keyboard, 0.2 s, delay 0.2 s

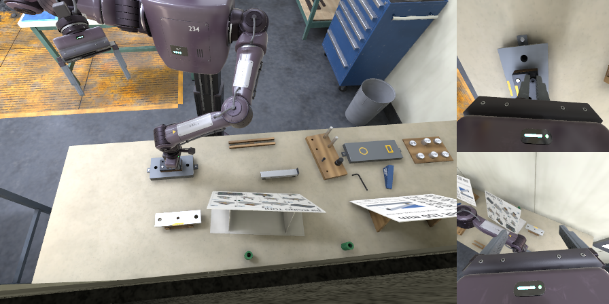R -314 444 442, 39 65 -65, -82 -6 -56, 110. L -224 1000 466, 1 100 0, -10 0 -99, 12. Base. Camera 1922, 1 88 48, 100 -2 0

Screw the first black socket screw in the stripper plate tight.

L> e24 x12
